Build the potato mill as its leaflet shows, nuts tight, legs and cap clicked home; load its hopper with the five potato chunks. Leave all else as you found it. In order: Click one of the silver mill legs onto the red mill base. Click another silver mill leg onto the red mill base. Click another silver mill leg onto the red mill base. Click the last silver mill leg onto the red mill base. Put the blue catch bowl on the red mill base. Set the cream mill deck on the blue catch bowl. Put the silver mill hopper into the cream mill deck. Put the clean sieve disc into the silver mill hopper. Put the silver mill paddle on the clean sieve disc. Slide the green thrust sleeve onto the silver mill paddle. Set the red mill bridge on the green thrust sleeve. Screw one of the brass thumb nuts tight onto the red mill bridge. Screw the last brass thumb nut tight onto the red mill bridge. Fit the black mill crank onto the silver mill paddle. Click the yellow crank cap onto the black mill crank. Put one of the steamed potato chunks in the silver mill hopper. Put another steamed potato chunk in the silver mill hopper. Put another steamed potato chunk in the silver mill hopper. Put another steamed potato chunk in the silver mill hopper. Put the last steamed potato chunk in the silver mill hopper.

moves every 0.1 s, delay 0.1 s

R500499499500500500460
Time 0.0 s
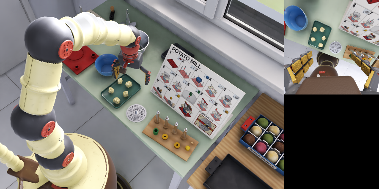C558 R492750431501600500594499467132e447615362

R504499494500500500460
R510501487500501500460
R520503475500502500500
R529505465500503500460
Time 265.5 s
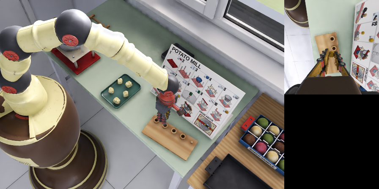C558 R525779400501600499569500572019e446639405

R450480547
R450480547
R450479547
R450480546
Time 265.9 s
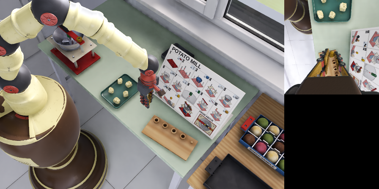C558 R505771419501600499569500572019e430628414

R450480546
R451480547
R451479547
R451479547
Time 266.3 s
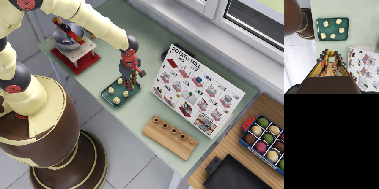C558 R486764438501600499569500572019e414620420

R451479547
R451480547
R451480546
R450479546
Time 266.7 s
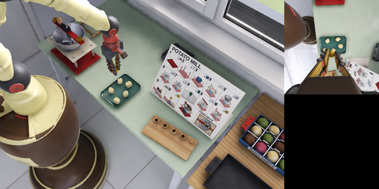C558 R466756458501600499570499572019e399615422

R450479547
R450479547
R451480547
R451480547
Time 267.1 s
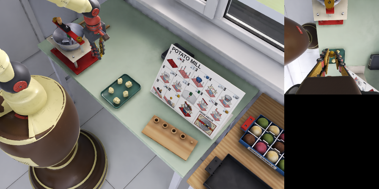C558 R449749474502600500570499572019e390613422

R451481547500500502500
R451482548
R451485549
R450487549
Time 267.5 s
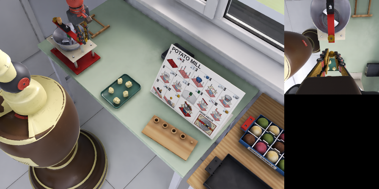C558 R427742496501600499570500572019e383611424

R450489547
R453491546
R460494539
R469497531
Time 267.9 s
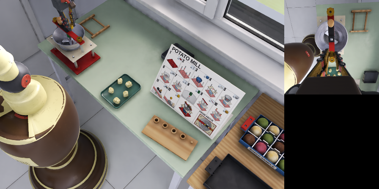C558 R409739514501600499570500572019e381612432

R480504519501500501500
R490510510
R497510503
hold
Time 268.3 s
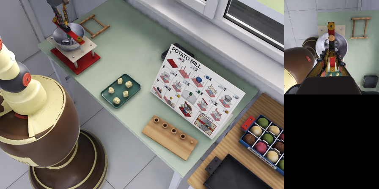C558 R403742520500600499570500572019e381613437

hold
hold
hold
hold
hold
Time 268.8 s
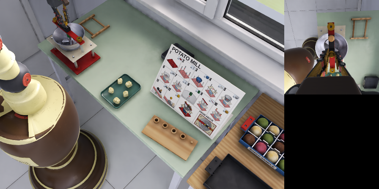C558 R403742520500600500570500572019e381613437

R502498498
hold
hold
hold
R501502499
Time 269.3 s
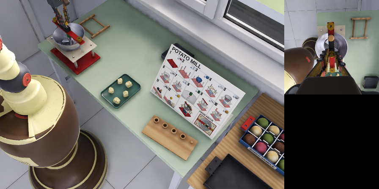C558 R403742520500600500570500572019e381613437

R502506498
R502509498
R501509498
R500509498
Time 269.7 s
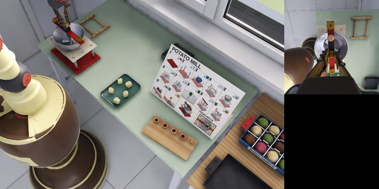C558 R404746520500600500570500572019e382614439

R500509498
R500506499
hold
hold
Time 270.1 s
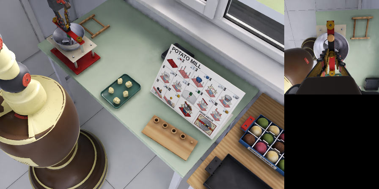C558 R404747520500600500570500572019e382615440

R501502498
R501500498500500500515
R500499498500500500512
hold
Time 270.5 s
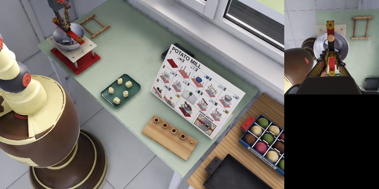C558 R404747520500600500570500572019e382615440

hold
hold
hold
hold
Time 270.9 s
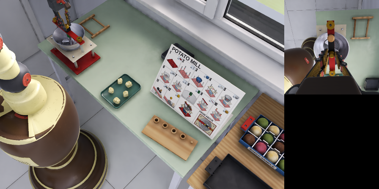C558 R404748520500600500570500572032e382615439

hold
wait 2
R501489499
R502480498500500500515
R507476495500501500500
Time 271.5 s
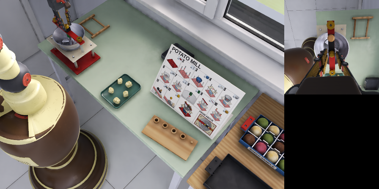C558 R404744520500600500570500572032e382614437

R513480489500504500500
R524489482500507500500
R534497475500510500500
R544503468500513500500
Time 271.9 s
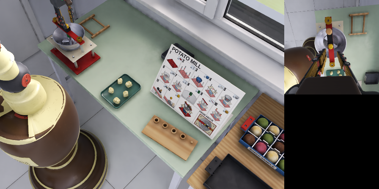C558 R412739513500600500575500566047e382612432

R550505463500515500500
R553507460500515500500
R552510461499515499500
R550518463499515499500
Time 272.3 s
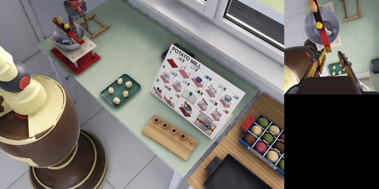C558 R432743498499600501587501549047e386612427

R546528466499514498500
R542539469499512498500
R538545471499511499500
R536548473500510499500
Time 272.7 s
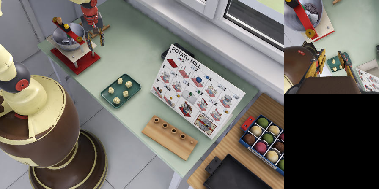C558 R449757486499600500594501533047e397616432

R536548473500510498500
R535548473500511498500
R534546473500511498500
R532543475500510498500
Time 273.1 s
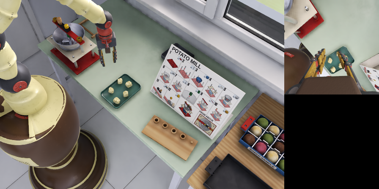C558 R464776475499600501598501519047e413625437

R528538478499508499500
R521528484500506499500
R514519490500504498500
R506509494
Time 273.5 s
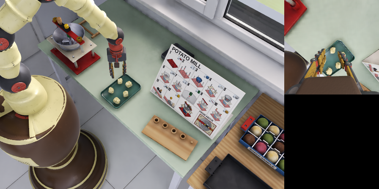C558 R473789468499600501600501510047e424632438

hold
hold
hold
hold
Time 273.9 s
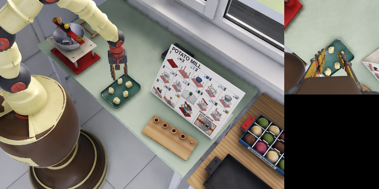C558 R474790468500600500600500509047e425633439

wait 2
R498498500
hold
R498498500
hold
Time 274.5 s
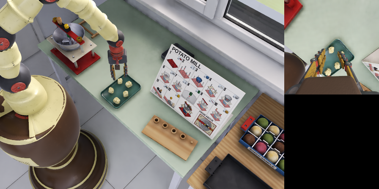C558 R473790468500600500600500509047e425633439

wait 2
R498509500500501500496
R498520500
R497526499
R498523499500500500506
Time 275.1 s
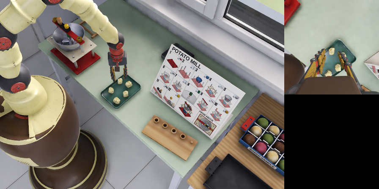C558 R473797468500600500600500508047e428637441

R498513499
hold
hold
R499498500500499500480
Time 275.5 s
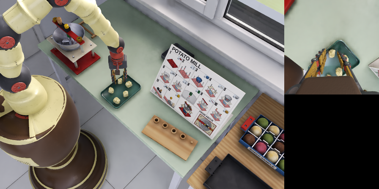C558 R473801468500600500600500508043e430639442

hold
hold
R499498499
hold
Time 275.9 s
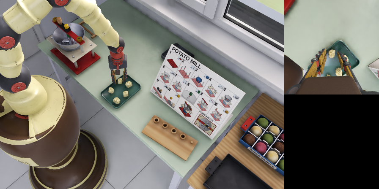C558 R473801468500600500600500509041e430640442

hold
hold
hold
hold
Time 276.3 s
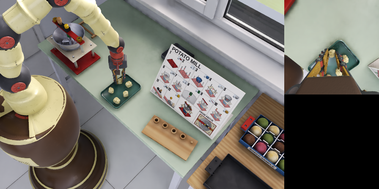C558 R473801468500600500600500509024e430640442

hold
R499489500
R497477500500501499500
R491464504501503500500
R482457508501505501500
R473451514502507502500
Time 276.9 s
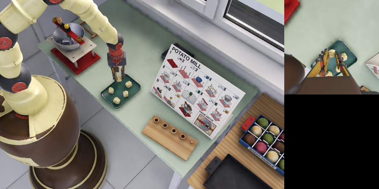C558 R471791469500600501600500507024e422632439

R464449518503509502500
R460447520503510503500
R458447520503511503500
R459447520503511503500
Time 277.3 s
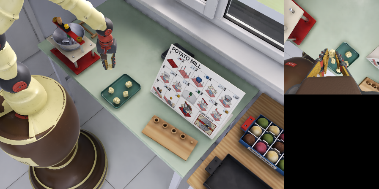C558 R459774475499600504600501496024e408622434

R458448521504511503500
R458448521504511504500
R457449522504512503500
R453457523504513503500
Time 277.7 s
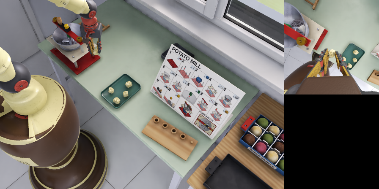C558 R441751485497599510598505479024e386612421

R448468525505514503500
R445481527505514503500
R446490527506514503500
R452499524505513503500
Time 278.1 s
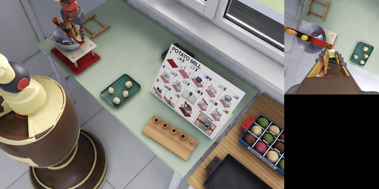C558 R420739495498599516592508461024e376609412

R460505520504511503500
R466516517504509502500
R469524514504508502500
R476525510503507501500
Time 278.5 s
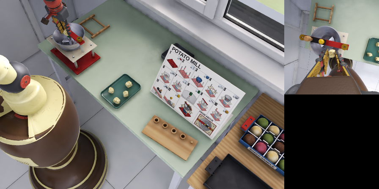C558 R404744504500598522585512448024e376610414

R485520506502504501500
R493511502502502501500
hold
R500499499
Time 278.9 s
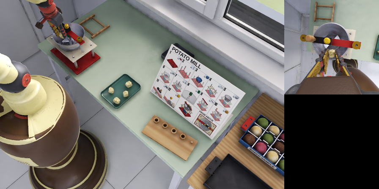C558 R399751507501597524582513444024e377611418

hold
hold
hold
hold
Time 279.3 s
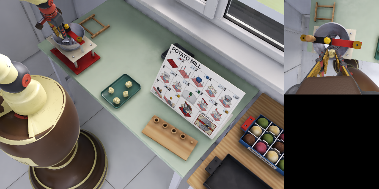C558 R399751507500597525582514444024e377611418

R502499498
hold
hold
hold
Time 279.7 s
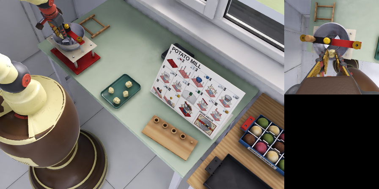C558 R399751507500597525582514444024e377611418

R500506500
R500515503
R501526505
R501532508
R501531507
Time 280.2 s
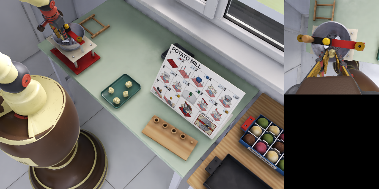C558 R399759509500597524582514444024e380614428

R500526505
R500520504
R500515502
R501508501
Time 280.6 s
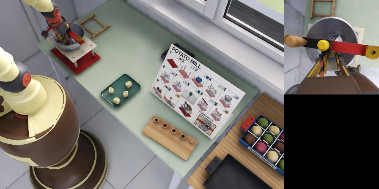C558 R399770511500597524582514444024e382618437

hold
hold
hold
hold
